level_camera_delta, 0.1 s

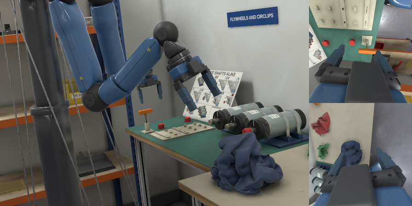R 122 232 1238, 41 90 -16, -76 24 -60, 94. L -61 378 2196, 5 100 8, -95 7 -29, 94. Camera 562, -2 18 98, 99 11 0

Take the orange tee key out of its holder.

R500500500 L468516522495485502500
